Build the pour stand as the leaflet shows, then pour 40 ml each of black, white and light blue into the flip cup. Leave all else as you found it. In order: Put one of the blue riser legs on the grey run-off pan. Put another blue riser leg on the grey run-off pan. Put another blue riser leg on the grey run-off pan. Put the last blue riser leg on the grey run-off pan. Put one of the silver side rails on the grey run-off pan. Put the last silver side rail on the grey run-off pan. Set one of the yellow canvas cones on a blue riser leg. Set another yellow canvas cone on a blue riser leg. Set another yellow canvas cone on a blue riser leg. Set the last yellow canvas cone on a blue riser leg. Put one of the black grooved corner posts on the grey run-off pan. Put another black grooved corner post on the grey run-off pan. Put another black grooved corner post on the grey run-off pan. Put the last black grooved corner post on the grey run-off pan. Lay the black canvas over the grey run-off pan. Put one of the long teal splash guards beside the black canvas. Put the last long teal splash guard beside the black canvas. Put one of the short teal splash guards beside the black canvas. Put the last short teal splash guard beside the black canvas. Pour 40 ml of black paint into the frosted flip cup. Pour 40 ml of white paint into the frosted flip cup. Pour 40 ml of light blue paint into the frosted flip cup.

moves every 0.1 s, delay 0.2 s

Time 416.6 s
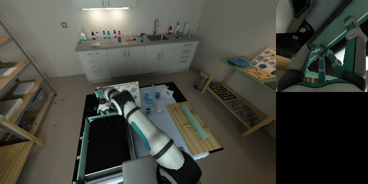C544 R428710392506599485506484401003t500490646i589471645m507505649r494508647l411471645e484598335

Rt500497500i502499499m502503499r497502499l498499499
Rt500493500i510497495m503507499r496505499l490497495
Rt500493500i516495491r496505499l487496492
Rt500497500i515495490m501505500r499503500l487496492
R501495499t500501500i512496491m499502500l488496492
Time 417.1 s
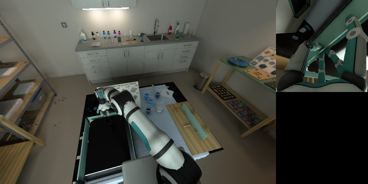C544 R428710392506599484506484401013t500484646i595469642m510510646r491511646l405469642e484598335

R502484499i509497493l491497494
R507474498500501500500i506498495r501500500l493498494
R526477496501505501500i503499497l496499496
R545486494501508501500l497499497
R556492493501510500500l498499498
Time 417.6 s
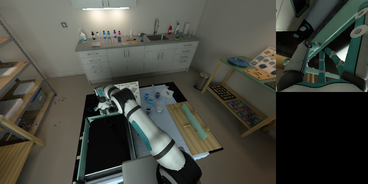C544 R430703392505599485504484401016t500484646i611464631m509513646r490513646l390464632e485594334

R557495493501511500500i501500499
R556497492501511500500l496499496
R556497492501510500500l496499496
R556496493501510500500
R557496493501511499500
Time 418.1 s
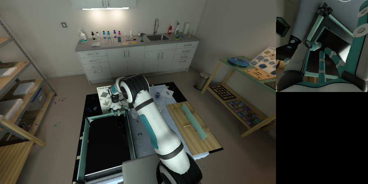C544 R455700389502599486487486402016t500484646i612464629m509513646r491513646l391464632e499573332

R557497492501511499500
R556497492501510500500
R556496493501510500500
R556496493501511499500
R556497492501511499500
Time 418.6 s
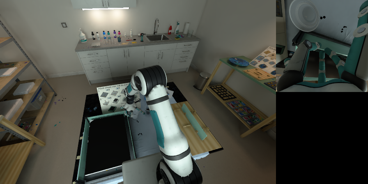C544 R488699385498599488467488406016t500484646i612464629m509513646r491513646l390464632e514561331

R556497492501510499500
R557497493501510499500
R557497493501511499500
R556497493501511499500
R556497492501510499500
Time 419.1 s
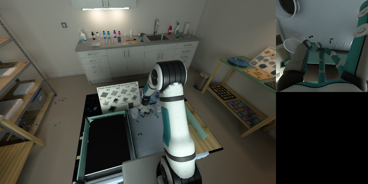C544 R517698382497600491449491415016t500484646i612464629m509513646r491513646l390464632e528554328

R556497492501510499500
R556497492501511499500
R556497493501511499500
R556497493502510499500
R556497492501510498500
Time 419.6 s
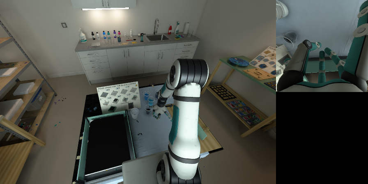C544 R546697378496600493433492426016t500484646i612464629m509513646r491513646l390464632e543550325

R555497492501511498500
R555497493501511499500
R556497493501510499500
R556497492501510498500
R555497492501511498500
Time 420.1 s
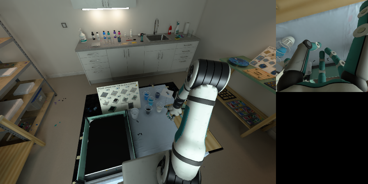C544 R576695375496600496420495441016t500484646i612464629m509513646r491513646l390464632e557550322

R555497492501511498500
R555497493501511498500
R555497493500511499500
R555497493500510499500
R555497492501510498500
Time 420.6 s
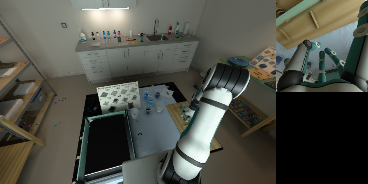C544 R605694372497600499409497458016t500484646i612464629m509513646r491513646l390464632e570552319

R553499492501510498500
R547505493501509498500
R538510495500508498500
R521513497
R506513498
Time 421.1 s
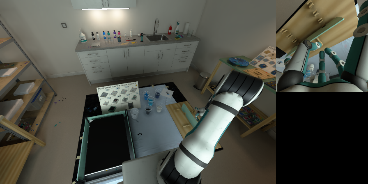C544 R633695369499600500403499475016t500484646i612464629m509513646r491513646l390464632e583559317

R498509499
R498504500
R499501499501500500500
hold
R499499499
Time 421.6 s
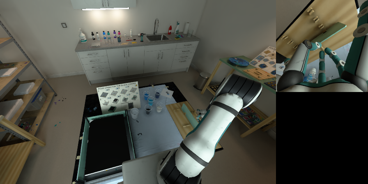C544 R636701368500600500403500477016t500484646i612464629m509513646r491513646l390464632e587563319

hold
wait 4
R497499499
hold
hold
hold
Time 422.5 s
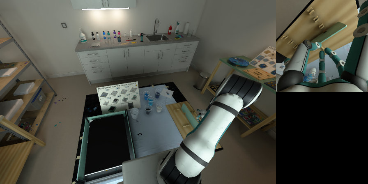C544 R636701368499600500403500477016t500484646i612464629m509513646r491513646l390464632e587563319

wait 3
R496503510
R493507523
R491511535
R490514540500500499500
R492518532
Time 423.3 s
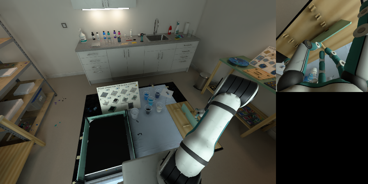C544 R634702373499600500403499477016t500484646i612464629m509513646r491513646l390464632e587565322

R494520520
R497518508
R499513501
R500506498
R499502498
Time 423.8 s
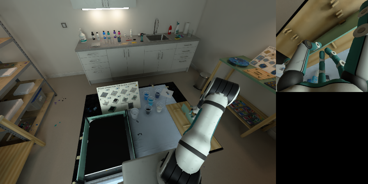C544 R631712387500600500403500477016t500484646i612464629m509513646r491513646l390464632e587576331

hold
R499499499t500501500m499499500r501499500l497499497
Rt500504500m497496500r502497500
hold
Rt500504500m497496500r503496500
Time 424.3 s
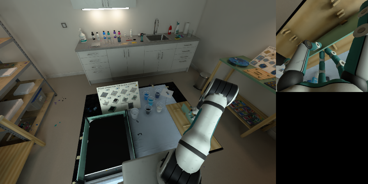C544 R631714387500600500403500477015t500485646i612464629m509512647r491512646l390464632e587577331

Rt500504500m497496500r503496500
Rt500504500m497496500r503496500
Rt500504501m495494502r504496500
Rt500499500m498498500r505494502
Rt500506496i499500501m495494494r505495496
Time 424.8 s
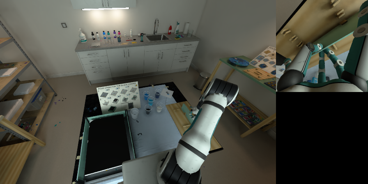C544 R631714387500600500403500477005t500490647i612464629m506508648r493508648l390464632e587577331

Rt500516489i497501503m489487486r510488487l500500499
Rt500524482i495501504m485481481r515482479l503501502
Rt500524482i494502505m484480481r515481480l505502504
Ri494502505m485479482l504501503
Rt500522484i494502505r515481483l503501502
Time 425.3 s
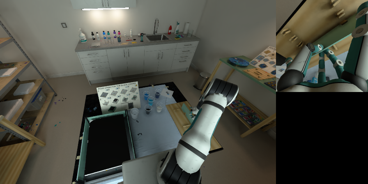C544 R631714387500600500403500477000t500493645i609465632m505507647r494507647l395466636e587577331

Ri494502504
Ri494502504
Ri494502504l498499498
R500496499i493502504l497499498
R500483499i493502504
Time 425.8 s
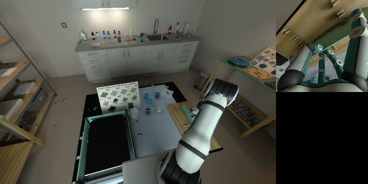C544 R631714387500600500403500477000t500493645i600468639m505507647r494507647l403469642e587577331

R499469499i493502504
R499456499
R499450499
R500447499
R497449498
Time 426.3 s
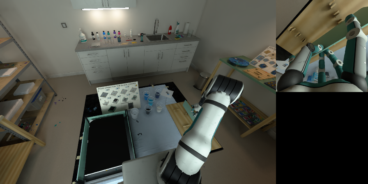C544 R631700387500600500403501477000t500493645i591470644m505507647r494507647l402468641e585570328

R484460490499504501500
R468474481499508501500
R458487474500510501500i499501500m485479481r515482484
R453495472500511501500
R452499471500512501500
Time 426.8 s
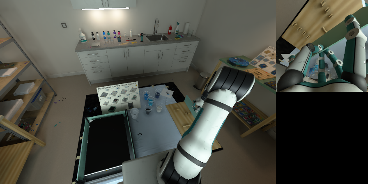C544 R622680382500600500401500485000t500493645i590471645m505507647r494507647l402468641e576556319

R452499471500512501500
R453499471500512501500
R452499471499512502500
R451499472500513502500
R451499474500513501500
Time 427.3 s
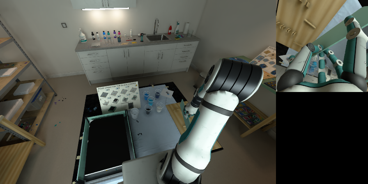C544 R597680367499600501400499507000t500493645i589471645m505507647r494507647l402468641e564543308

R450499477500513501500t499522483m484478480
R449499480500514502500
R448500486500514502500
R446500492500514502500
R445499500500513502500
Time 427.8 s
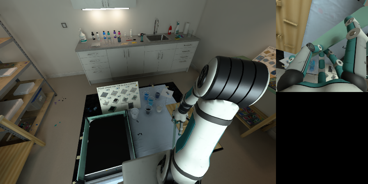C544 R571680355497600501405497531000t500493645i589471645m505507647r494507647l402468641e551536298

R445499504500513502500
R446499504501512502500t499522484r515483485
R446499501501511502500
R445499496500510501500
R445499493500509501500t499522484
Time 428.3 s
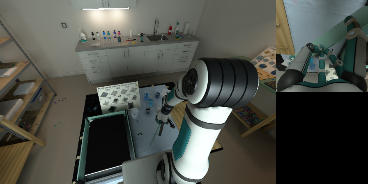C544 R542680355496600503415495553000t500493645i589472645m505507647r494507647l402468641e542534294

R446499490501509502500t499522484
R447499487501509502500t499522484
R448499483501508502500t499522483
R449499480500508502500t499522483m484477479
R451499476500508502500t499522483
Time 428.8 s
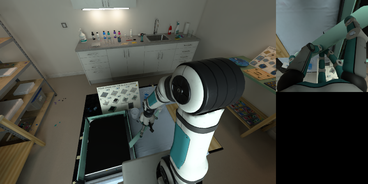C544 R513680350497600505426494567000t500494645i589472645m505507647r494507647l402468641e534534292

R453499472500508502500t498522483
R455499469500508501500t498522483
R456499468500508501500t498522483
R457499465500508502500t498522484r515483485
R460499462500508502500t498522484
